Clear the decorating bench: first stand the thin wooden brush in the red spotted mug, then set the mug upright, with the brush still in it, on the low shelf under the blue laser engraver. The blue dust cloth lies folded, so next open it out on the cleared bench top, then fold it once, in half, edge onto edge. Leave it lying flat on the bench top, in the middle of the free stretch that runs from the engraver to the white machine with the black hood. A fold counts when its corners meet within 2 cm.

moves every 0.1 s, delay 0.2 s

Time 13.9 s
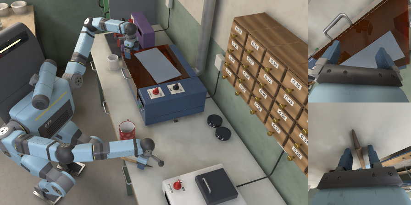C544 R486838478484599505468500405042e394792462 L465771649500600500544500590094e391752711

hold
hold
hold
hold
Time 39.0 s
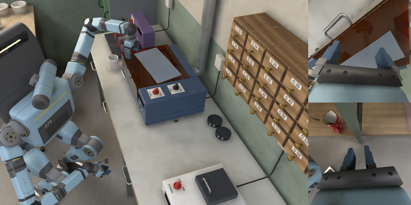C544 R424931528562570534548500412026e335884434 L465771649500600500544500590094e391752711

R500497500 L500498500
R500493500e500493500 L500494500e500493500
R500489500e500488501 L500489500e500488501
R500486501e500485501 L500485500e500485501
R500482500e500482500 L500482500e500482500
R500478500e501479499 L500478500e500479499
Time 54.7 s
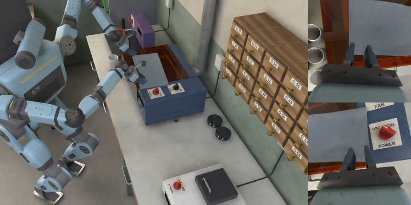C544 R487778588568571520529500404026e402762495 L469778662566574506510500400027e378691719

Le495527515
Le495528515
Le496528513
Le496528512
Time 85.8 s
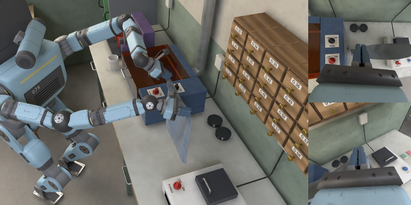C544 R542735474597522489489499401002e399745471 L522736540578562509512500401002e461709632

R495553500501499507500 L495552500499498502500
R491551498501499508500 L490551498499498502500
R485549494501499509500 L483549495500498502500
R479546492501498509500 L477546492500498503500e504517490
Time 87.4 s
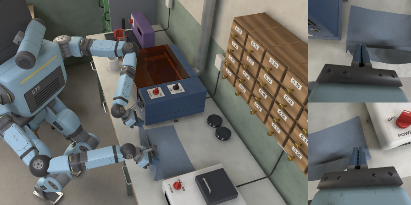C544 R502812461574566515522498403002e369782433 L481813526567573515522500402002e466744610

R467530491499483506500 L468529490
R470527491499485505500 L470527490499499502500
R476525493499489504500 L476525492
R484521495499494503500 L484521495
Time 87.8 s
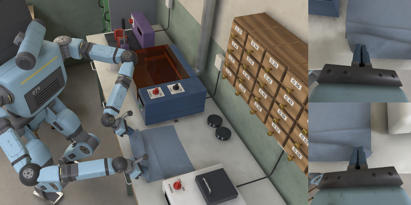C544 R488825457562572532546499411002e359788427 L466825522566574516523500403002e463753601

R491516497 L491516497
R496510498500499500500 L495510498
R498505500 L498505499
hold
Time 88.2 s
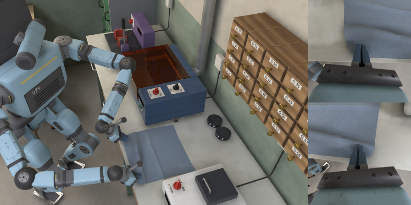C544 R481834455556575536553500415002e356791426 L460834519565575516524500403002e461758597

hold
L500500501
hold
R500499500 L500500500
hold
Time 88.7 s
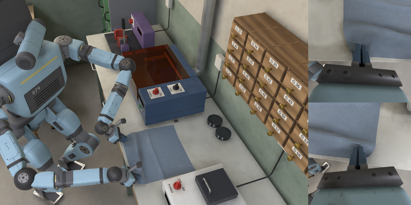C544 R481834455556574536554500416002e356791426 L459835519565575516524500403002e461759597

R500499499
hold
R500500500
hold
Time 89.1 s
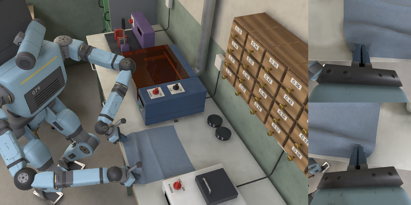C544 R481834455556574536554500416002e356791426 L459835519565575516524500403002e461759597

R499500500 L499500500
R497501499 L497500499
R495501498500500500510 L495500499501500500510
R495501497500500500506 L494500500501500499506
R497501495500500500514 L495500502500500499514
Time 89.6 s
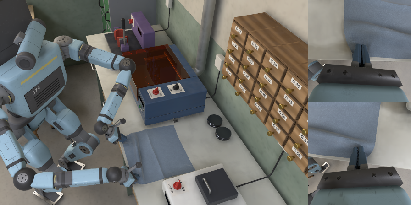C544 R480834454556574536554500416002e355791425 L458835519565575516524500403002e461759597

R500501494 L497500504
R501500494500500500514 L499500505500500500515
R502499495 L499499506
R502493495500500500516 L498493505
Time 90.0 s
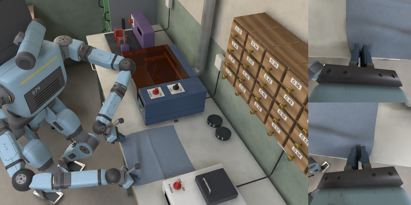C544 R479835452556574536554500416012e354791425 L456835521565574516523500403026e461759597

R501483497 L499484502
R500479499 L499479501
R499483500 L500482501
R500490500 L500489500500500500503
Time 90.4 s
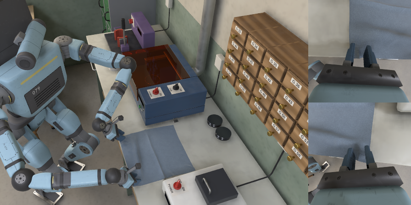C544 R480829451557574536554500416028e354789424 L456829522565574516523500403026e462755599

R501495500
hold
hold
hold
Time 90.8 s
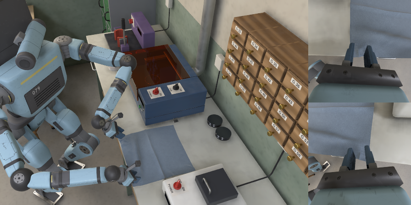C544 R480826451556574536554500416028e354787423 L456826522565574516523500403029e463754600

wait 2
R500502500500501500497 L500501500500500501496
R499504501500504500500 L500503499
R499505501500506500500 L500505498
R499505500500506500500 L500505498
R499505500500507500500 L500505499500499500500
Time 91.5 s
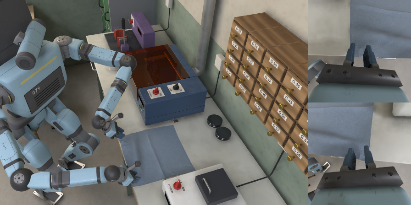C544 R479827451558574534550500414025e353788423 L456827522565575516523500403025e463755599

R499505500500507500500 L499505499
R499505500500506500500 L499505499
R499505500500506500500 L500505498
R499505501500506500500 L500505498
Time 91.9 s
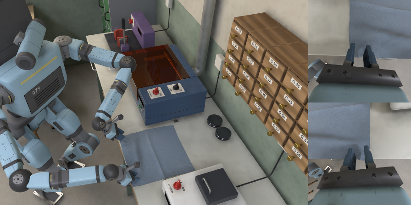C544 R479829451561574528541500409025e352788422 L456829521565574516524500403025e462756598

R499505501500506500500 L500505499500499500500
R499505500500504500500 L499505499
R499506500500502500500 L499505500
R500506500 L500505500
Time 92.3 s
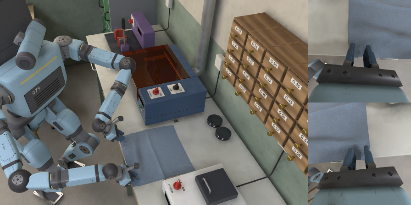C544 R479831451563574522533500406025e351789422 L456831520565574517525500403025e462758597

R500505500 L501505500
R500505500 L501505500
R500505500 L500505500
R500505500 L500505500
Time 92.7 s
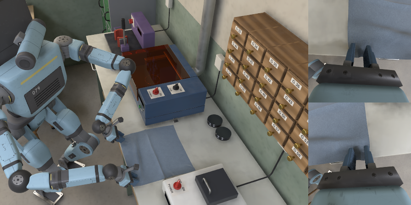C544 R479834451563574521532500405025e351790423 L456834520564575517525500403025e461759597

R500505500 L500505500
R500500500 L500500500
hold
hold
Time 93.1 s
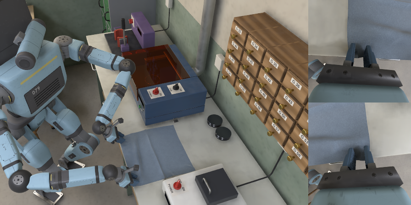C544 R478835451564574521532500405025e351791423 L456835520565574517525500403025e461760597

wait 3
R500501500 L500501500
R500502500500500500494 L500502500500500500494
R500502501 L500502499
R499502503500500500490 L501502497500500500490
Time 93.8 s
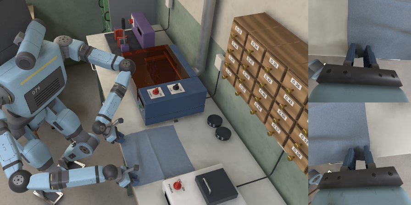C544 R479835451564574521532500405025e351791423 L456835520565574517525500403025e461760597

R499502504 L501502496
R499502503500500500494 L501502496500500500493
R499502503 L501502496
R499502503500500501495 L501502497500500501495
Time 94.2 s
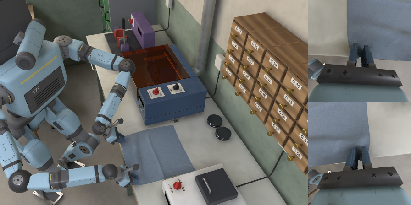C544 R478835452564574521532500405008e351791423 L456835519565574517525500403007e461760596

R499502504 L502502496
R499502504 L502502496
hold
hold
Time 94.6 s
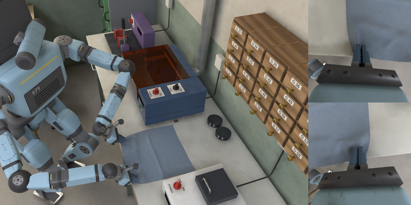C544 R478835454563574521532500405002e351791423 L456835518564575517525500403002e460761595

L500502499
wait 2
R501493500500500499500 L501493499500501500500
R502482500 L502482499
R504466500500502498500 L503467500500501499500
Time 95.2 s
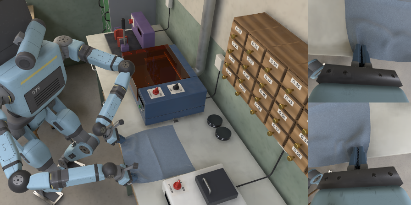C544 R477834454564574521532500405002e351791423 L457834517564575517525500403002e461760595

R504455501501502497500 L504455501
R504450501501502497500 L504450501500501499500
R505449500501502497500e502490497 L505450500e503468507
R506450499501503496500e504481494 L505450500500501499500e502467507
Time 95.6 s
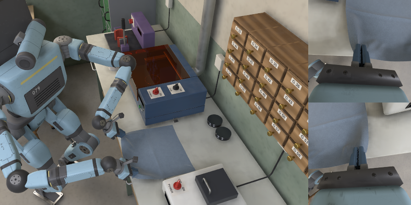C544 R479816454567571520529500404002e351785420 L458816518566574516523500403002e463750599

R505450500501503496500 L505449500
R504449500501502497500 L505449500500501499500e500469508
R505449501501502497500 L505450500e496456505
R505450500500502496500 L505450500501501499500e494455505
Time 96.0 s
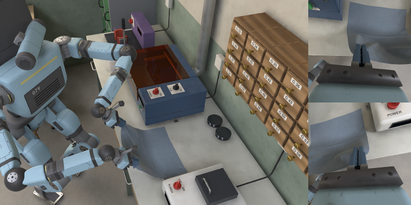C544 R481793454572567519525500403002e353776418 L460793518567573515522499402002e463735602

R505449500500502496500 L504450500501501499500e494463507
R505449500501503497500 L505450501500501499500e491458508
R505450500501503497500 L506450501500501499500e489457508
R505449500501502496500 L505449500500501499500
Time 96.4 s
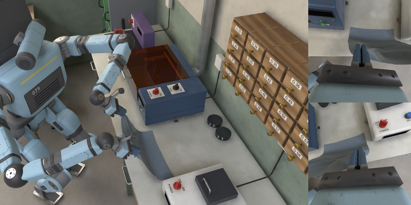C544 R484770454576563517522499402002e357767417 L463770518568572514520500402002e460716605

R505450500501502496500 L505451499500501499500
R507457501501503497500 L508456501500501499500e488468508
R511465502501503496500 L511465503500501499500e487467509
R518483504500504495500 L517484505500501499500e495486510
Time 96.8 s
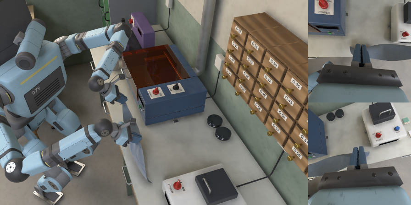C544 R486749454579559515518500402002e361758418 L465749518569571513519500402002e455702609

R526504507500505495500 L526505507501501498500
R534523510501505495500 L535523510
R537533511501506494500 L538532511500500499500
R536536512500506494500 L537536512500500498500
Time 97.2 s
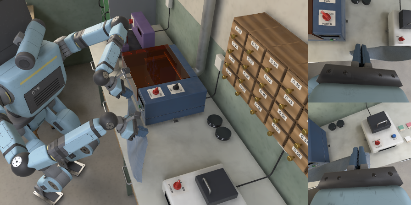C544 R497748457584553510512500401002e368758424 L476749521571570513518500402002e456701613

R535536512500505494500 L536535512
R536536512500505494500 L536535512500500498500
R537537512500505494500 L537536512500500498500
R536537512500504494500 L537536512500500498500
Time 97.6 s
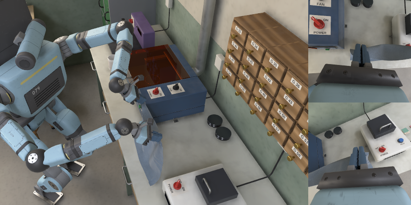C544 R513764463589545503504500400002e378766436 L492765527572568513518500402002e461711618

R536537512500503495500 L536536511500500498500
R535537511500504495500 L535536511500501498500
R531537510499503496500 L532535510500501498500
R517536506499500500500 L517534506500500500500
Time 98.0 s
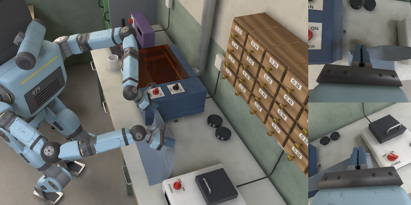C544 R529780468592538498498500400002e388771453 L509781532574566513518500402002e464721621

R501534500499498505500 L500533500499499503500
R485533494500495510500 L483532494499499505500
R475533492499493514500 L473532491499498507500
R471533491499492515500 L470532490499498508500e500513489
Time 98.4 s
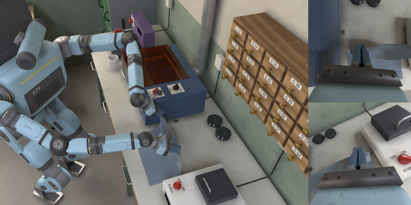C544 R531795469590544500501499400002e390774458 L511796533572568513519499402002e466730620

R471533491499492515500 L471532490498499508500
R471533491499492515500 L471532491498499508500
R473530491500493514500 L472529492499498508500
R479523493500494511500 L478523493499499506500
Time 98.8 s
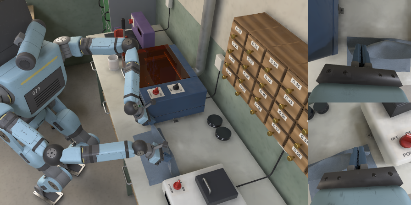C544 R518810465577563509513498401002e383779449 L497811528563577513521499402002e466737615

R486516496500496507500 L486515495499499504500
R493508498499498504500 L493507498
hold
L500500500
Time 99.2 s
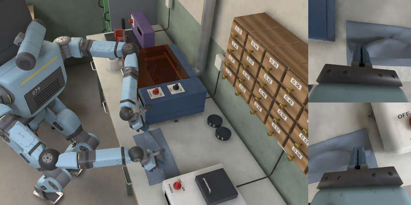C544 R512818463568572513520500402002e381781445 L491818526557581514523500403002e466742612

hold
hold
R497503498500499500500 L497504499500500499500
R492508496500498501500 L493508497501500498500
R487515494501496501500 L487514495501500497500
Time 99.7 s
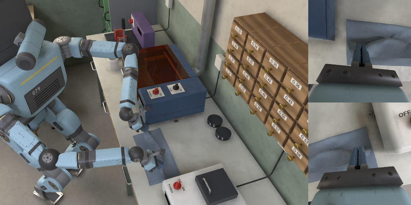C544 R512818463568572513520499402002e380781445 L490818526557581513523500403002e466742612

R483519491500495501500 L482519493501500495500e497508483
R480522491500494502500 L480522492502500495500e495509480
R480522492500494502500 L481521492501500495500
R485521494500496501500 L486519495
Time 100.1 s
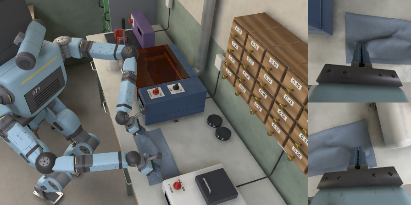C544 R505824460566573518526500403002e374784441 L484825523562577515523500403002e464746605

R491516496 L491517497500500499500
R494512499500499501500 L495512498
R497507499 L496507499
R499503499 L499503500
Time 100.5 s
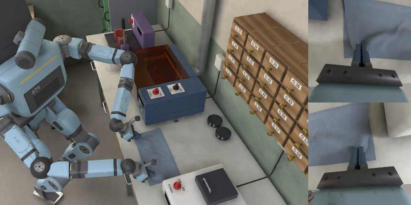C544 R499833457564574521531500405002e370788439 L478833521565575516524500403002e463751600

hold
hold
hold
R500495500499500500500
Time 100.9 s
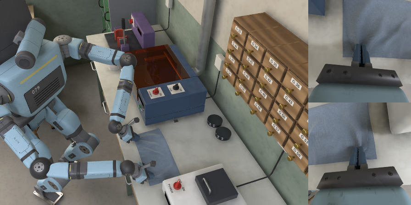C544 R499834457563574521531500405002e370789439 L478834521565575515524500403002e463752600

R500490500497500499500
R500490500492501499500
R500493500487501499500
R500496501484500499500
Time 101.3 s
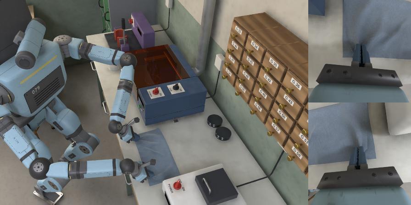C544 R499831457564575516530494405002e370787437 L478834521565575515524500403002e463752600

R500497501484500499500
R500496500484501499500
R499496501485501499500
R500497501489500499500
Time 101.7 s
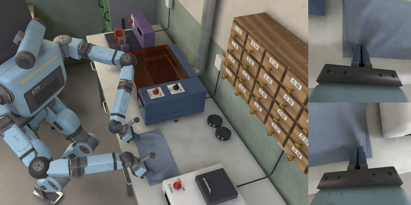C544 R499829457566575497529471409002e371783436 L478834521565575515524500403002e463751600

R500498500493500500500
R500499500496500500500
R500500500
hold
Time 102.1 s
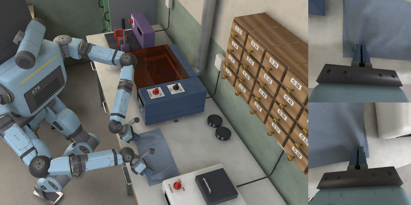C544 R499828457566574488529459413002e372782436 L478834521565575515524500403002e463751600

hold
hold
hold
R499501500
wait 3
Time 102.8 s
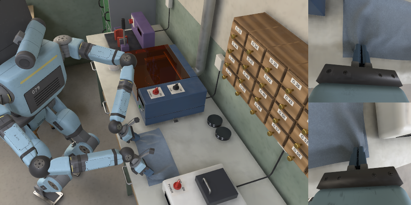C544 R498829457566574488529459413002e372782436 L478834521565575515524500403002e463751600

R500500500497500499500
R500501500494500498500
R500502501490500497500
R500502502487500496500
R500503503487500495500
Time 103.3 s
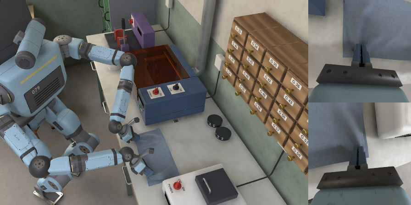C544 R498829457568571483528453416002e372782437 L478834521565575515524500403002e463751600

R499504503489500495500
R498506506495499497500
R498508507502499499500
R499508506508499501500
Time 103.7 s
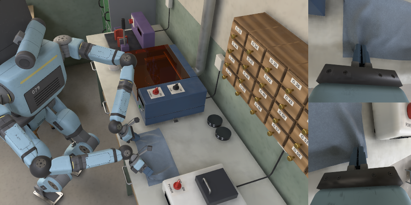C544 R498830459573562471525438426002e372784438 L478834521565575515524500403002e463751600

R499506504511499502500
R499504500514499503500
R500502498516499503500
R500501498516500503500
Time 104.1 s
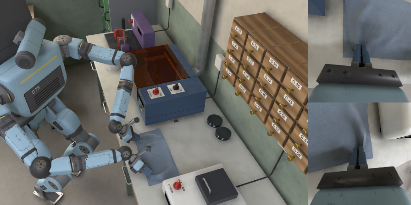C544 R497834461572567481527448419002e371786437 L478834521565575515524500403002e463751600

R500501498516500503500
R501501498517499503500
R501501498517499503500
R500501498516499503500
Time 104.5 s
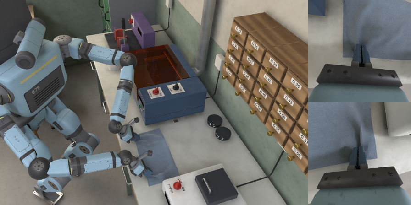C544 R497834460568573499529471409002e370786436 L478834521565575515524500403002e463751600

R500501499515500503500
R500501499512500503500
R500501499507500502500
R500501500503500501500
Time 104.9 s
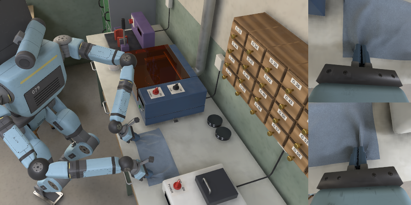C544 R498834459565574517531495405002e369787437 L478834521565575515524500403002e463751600

hold
hold
R500501499500500500505 L500500500501500500510
R500501498500500500509 L499500501501500500508
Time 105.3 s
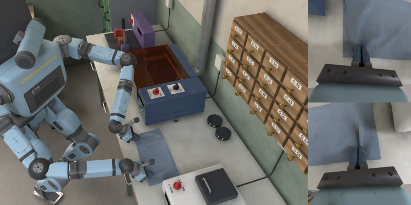C544 R498834459564574520531500405002e370788437 L478834521565575515524500403002e463752600

R501501496 L499500502
R501500494500500500509 L499500503500500500513
R501500494 L499500504
R501500494500500500508 L499500504500500500511
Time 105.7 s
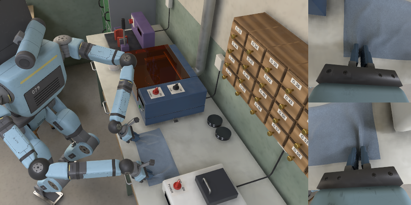C544 R498834458564574521531500405019e370788437 L478834522565574516524500403010e463751601

R501500495 L499500504
R501500495500500500506 L499500503500500500506
R501497495 L499497503
R501491496 L499491503
